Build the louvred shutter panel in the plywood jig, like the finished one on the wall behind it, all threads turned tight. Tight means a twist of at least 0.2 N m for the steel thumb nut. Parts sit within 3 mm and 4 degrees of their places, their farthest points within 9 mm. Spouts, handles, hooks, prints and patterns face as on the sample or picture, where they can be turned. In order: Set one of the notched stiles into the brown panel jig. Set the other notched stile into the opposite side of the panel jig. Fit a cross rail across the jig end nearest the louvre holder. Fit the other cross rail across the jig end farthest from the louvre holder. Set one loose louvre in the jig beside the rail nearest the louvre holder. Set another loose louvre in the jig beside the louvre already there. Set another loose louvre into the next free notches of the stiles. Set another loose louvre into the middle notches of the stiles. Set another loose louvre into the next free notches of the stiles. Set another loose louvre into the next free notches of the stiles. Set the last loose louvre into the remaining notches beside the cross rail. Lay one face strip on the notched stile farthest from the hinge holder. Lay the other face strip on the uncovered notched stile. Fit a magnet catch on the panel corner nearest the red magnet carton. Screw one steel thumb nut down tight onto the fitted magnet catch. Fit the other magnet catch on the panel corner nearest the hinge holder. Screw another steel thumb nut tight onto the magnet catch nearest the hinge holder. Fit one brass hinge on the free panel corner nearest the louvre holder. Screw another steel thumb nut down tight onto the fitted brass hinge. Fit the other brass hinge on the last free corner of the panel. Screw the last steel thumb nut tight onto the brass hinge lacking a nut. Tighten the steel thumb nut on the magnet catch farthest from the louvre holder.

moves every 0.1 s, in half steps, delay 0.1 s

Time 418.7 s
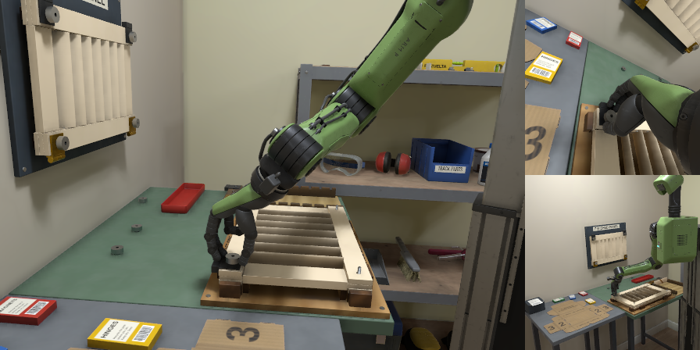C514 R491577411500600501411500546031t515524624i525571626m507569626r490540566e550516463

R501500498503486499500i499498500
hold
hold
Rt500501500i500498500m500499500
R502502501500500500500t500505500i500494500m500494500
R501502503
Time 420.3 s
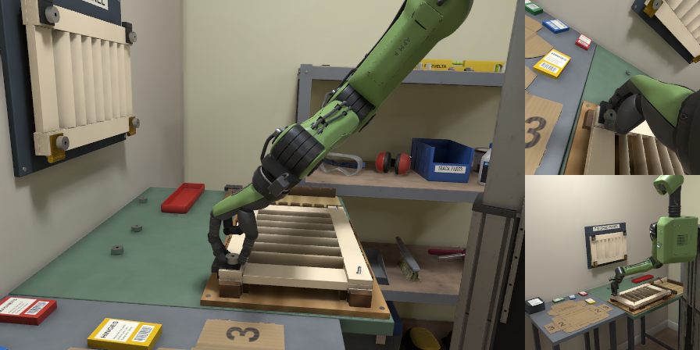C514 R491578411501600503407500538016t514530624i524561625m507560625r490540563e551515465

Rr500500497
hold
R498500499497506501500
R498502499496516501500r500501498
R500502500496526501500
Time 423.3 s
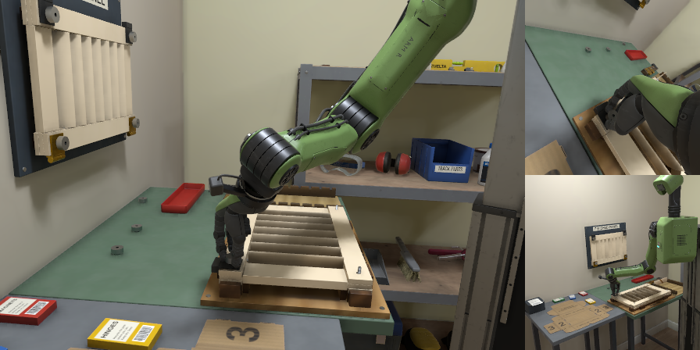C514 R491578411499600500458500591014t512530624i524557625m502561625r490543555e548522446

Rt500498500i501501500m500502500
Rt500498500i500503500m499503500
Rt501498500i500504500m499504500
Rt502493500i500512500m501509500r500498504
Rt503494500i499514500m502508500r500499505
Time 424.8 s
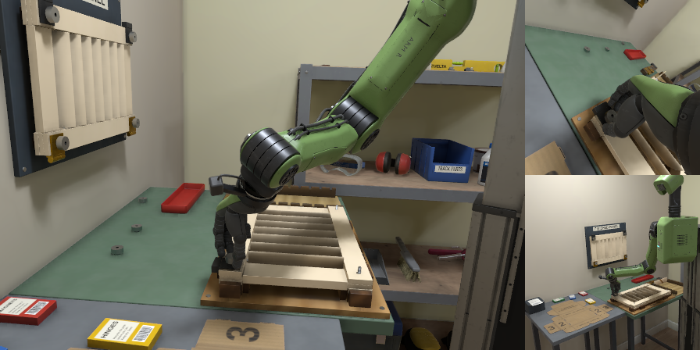C514 R491577411499600500459500591036t515522624i524574626m506572625r490540566e548522446

R504476501498502508500i500497499
R503490503499500504500i499500500
Ri500501500
hold
hold
Rt500498501i500504501m500497499
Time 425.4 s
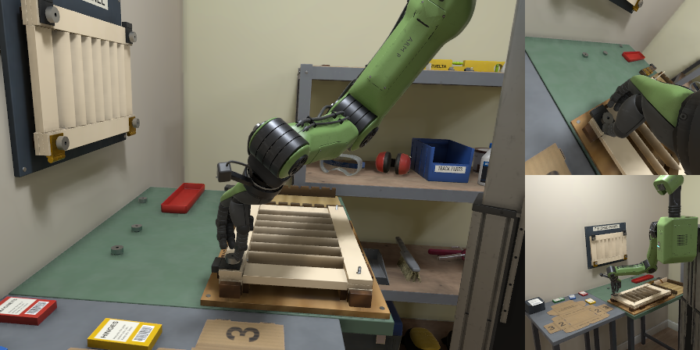C514 R491574411494600498460499591034t515522624i524571625m506572625r490540566e548521449

Rt500489502i498514502m499485490
Rt500477501i495525501m499475473
Rt501473499i494526498m500478462
Rt500477497i494520496m501488466
Rt500487497m501496480
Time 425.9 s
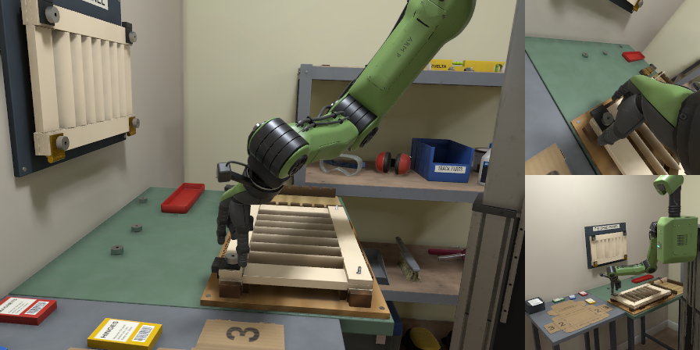C514 R491574411494600498460499591060t515497625i518598626m505545591r490540566e548521449

hold
Ri499501500m500500494
hold
hold
hold
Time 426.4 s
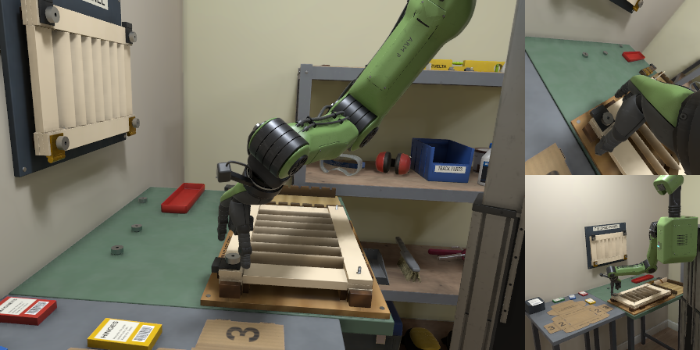C514 R491574411494600498460499591071t515488623i515605624m506544574r490540566e548521449

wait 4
R498504499501500498500t500504501i500499500
R498504499504500495500t500516502i499491502
R500486500506496496500t500517501i499487501
R501466498508494496500t500514501i500485501
R500472500t500512500i500488500
R500488500t500507500i500488500
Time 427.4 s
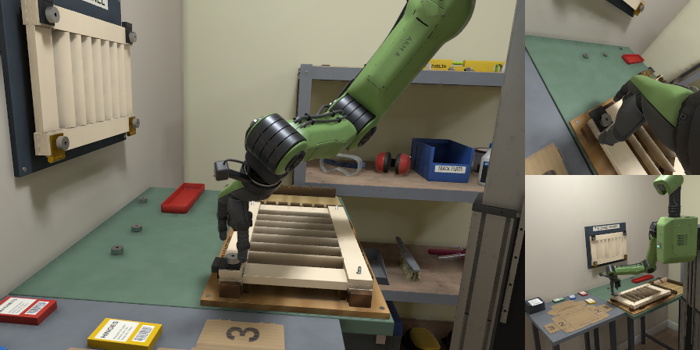C514 R491571411497600502458497590048t515505624i515592625m506544574r490540566e546521448

Rt500506500i500489500
Rt500504500i500495500
Ri500497500
Rt500503500
Ri500495500 B499500499
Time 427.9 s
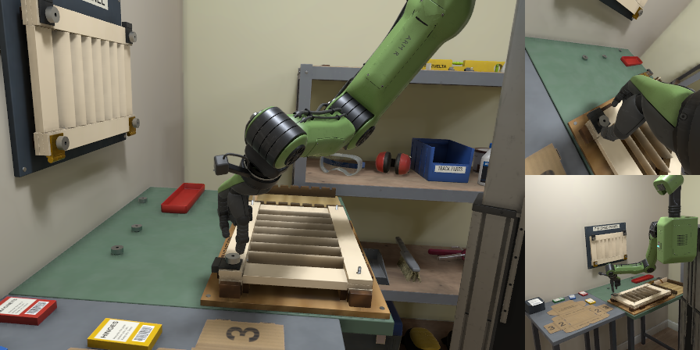C514 R491569411497600502457497590031t515514625i515578625m506544574r490540566e546521448

Ri500499500 B491500489
B478501472
B465501454
R506498513 B458502445
R506498508 B458502445
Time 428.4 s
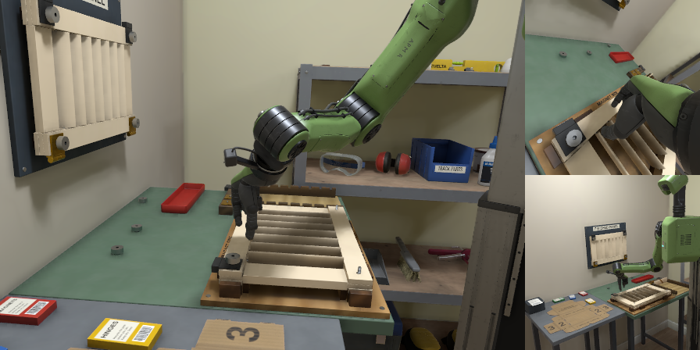C514 R498570433498600503466496594029t515516625i515577626m506544574r490540566e553521461

B466502455
B480501474
B494500489
R493502489 B505500488
B511500473
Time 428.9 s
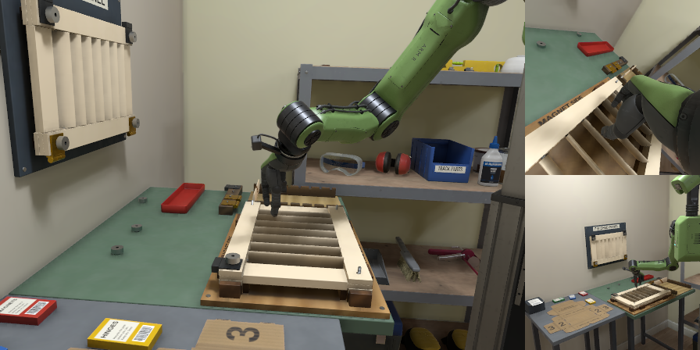C514 R509569459498600503477497597029t515516625i515577626m506544574r490540566e570521483

R499500502 B515500455
B518499442
R503500505 B521499433
B521499432
B521499433
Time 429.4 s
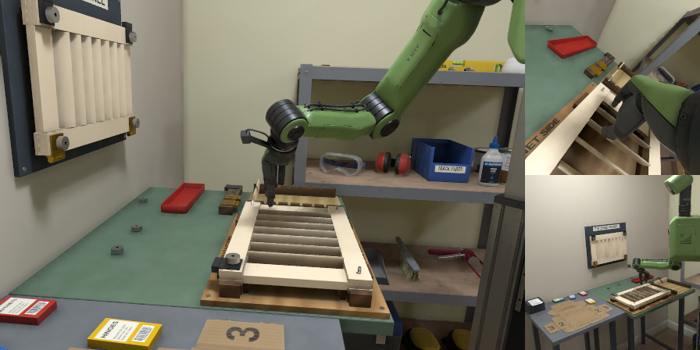C514 R509569480499600503497497600029t515516625i515577626m506544574r490540566e573521491

B519499439
B516499449
B512500463
R501498498 B507500480
hold
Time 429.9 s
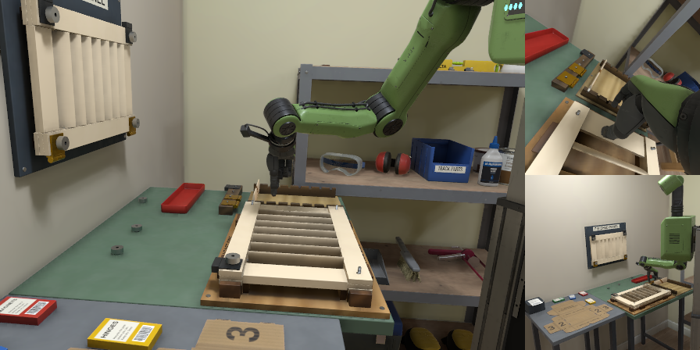C514 R514570500499600503516497599029t515516625i515577626m506544574r490540566e580521499

R501498498
hold
hold
hold
R484488516504498499500
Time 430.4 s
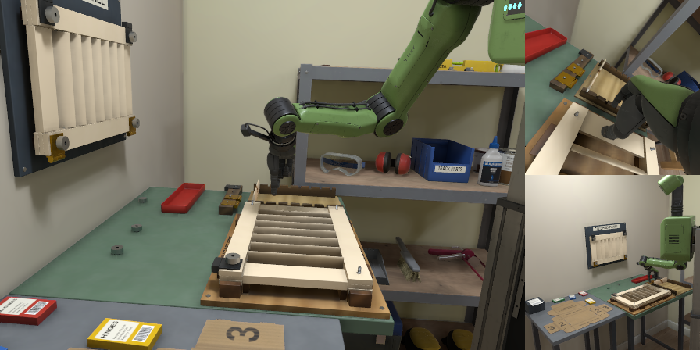C514 R514569500499600503516497599029t515516625i515577626m506544574r490540566e580521499

R469476536507496498500
R457464556509496497500
R451456566513498494500
R447450573511504493500
R451448575509508492500
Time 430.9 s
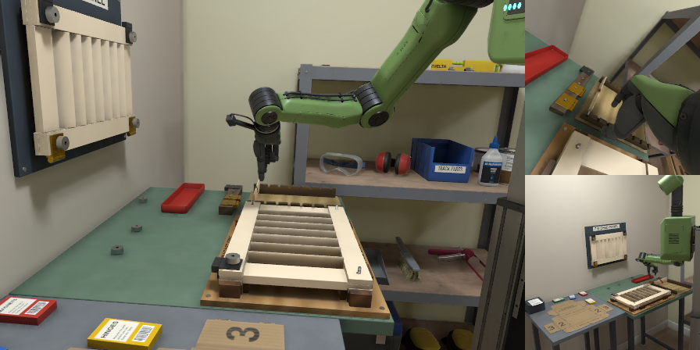C514 R504561513503599511514488598029t515516625i515577626m506544574r490540566e572515503

R455448576507512492500
R456446578503516490500
R458446579499516491500
R460446580496512494500
R460448580492508498500
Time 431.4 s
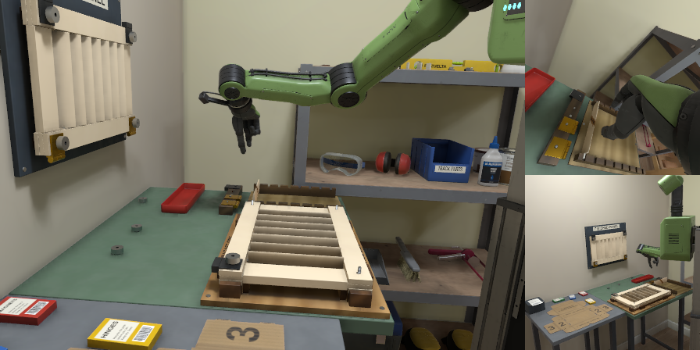C514 R492547535513598512525485596029t515516625i515577626m506544574r490540566e556504504

R462448580491502501500
R464446581491496503500
R464446581490488505500
R464446581491482510500
R464448579493476510500
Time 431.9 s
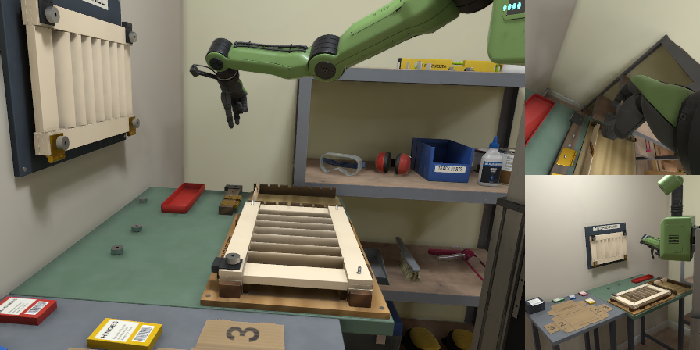C514 R482533556511599502522495597029t515516625i515577626m506544574r490540566e543488506

R472456562495478509500
R480466544498482508500
R488482524500490506500
R496494507501496503500
R498500499
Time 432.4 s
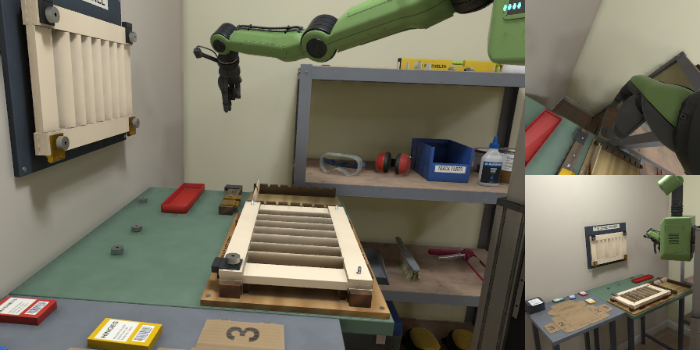C514 R477524569504600500508500600029t515516625i515577626m506544574r490540566e539476509

hold
hold
R500506500
R500514500e500514500
R501524498e500526500
R499532497e500534500
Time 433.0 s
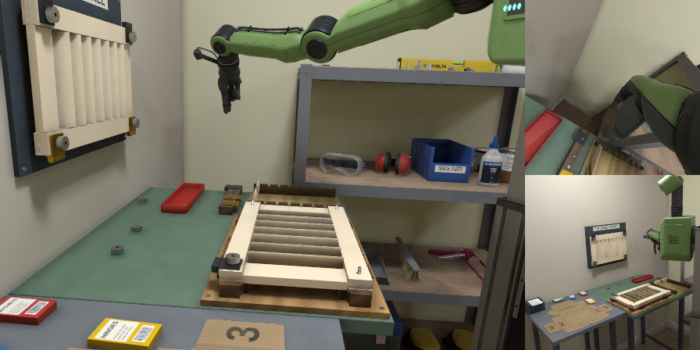C514 R477525569504600500507500600029t515516625i515577626m506544574r490540566e540477509

R500540500e500538500
R500548500e501542498
R500546500e500542500
R500542500e500542500
R500540500e500542500
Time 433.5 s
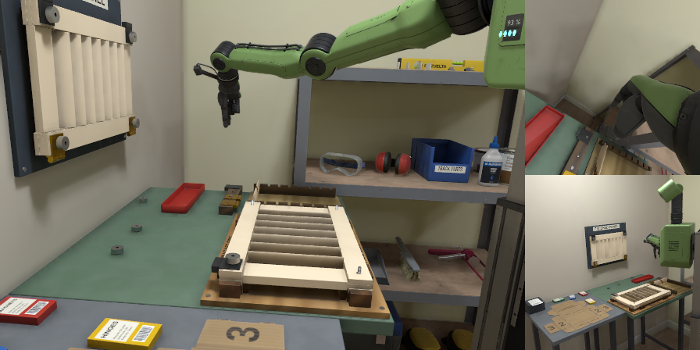C514 R477537569504600500507500600029t515516625i515577626m506544574r490540566e540488509

R500540500e500542500
R500540500e500542500
R501542498e500542500
R501538498e500540500
R498540499e500540500
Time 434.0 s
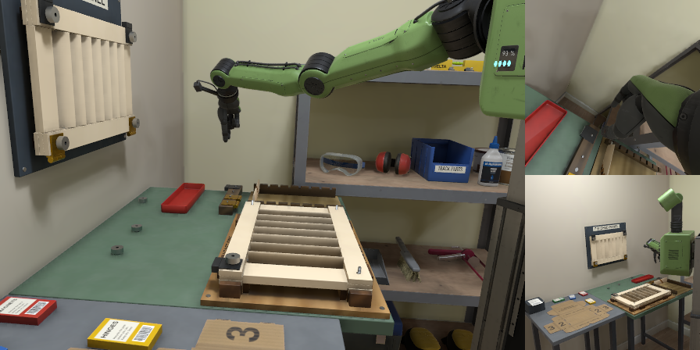C514 R477548569504600500507500600029t515516625i515577626m506544574r490540566e540499509

R500542500e500542500
R500542500e500542500
R500540500e500542500
R500542500e500542500
R500542500e500542500
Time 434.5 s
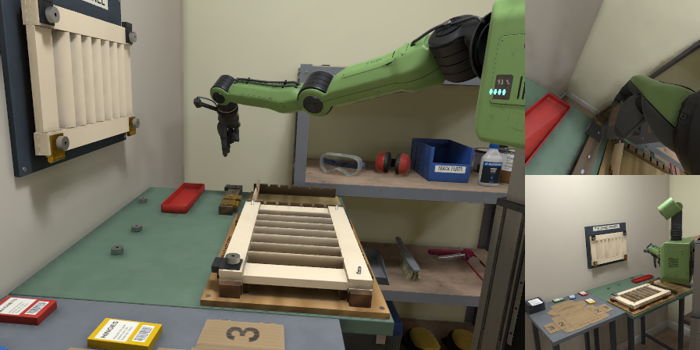C514 R477560569504600500507500600029t515516625i515577626m506544574r490540566e540511509

R501540498e500542500
R501540498e500540500
R500538500e500538500
R500538500e500540500
R500540500e500542500
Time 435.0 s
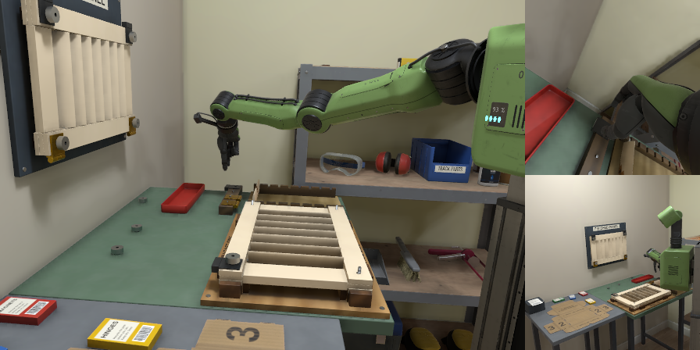C514 R477571569504600500507500600029t515516625i515577626m506544574r490540566e540522509

R500542500e500542500
R500540500e500542500
R501534498e500540500
R500524500e499534502
R500516500e499522502
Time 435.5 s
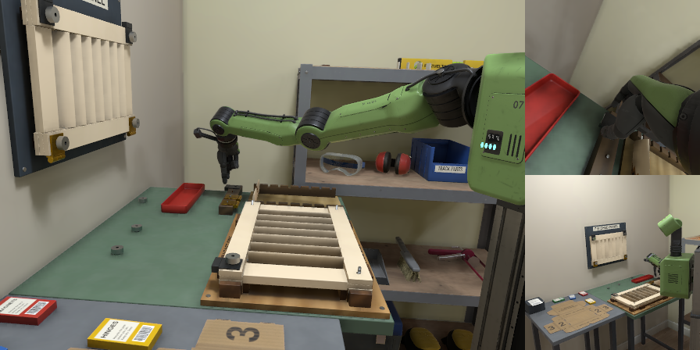C514 R477582569504600500507500600029t515516625i515577626m506544574r490540566e540533509

hold
hold
hold
hold
hold
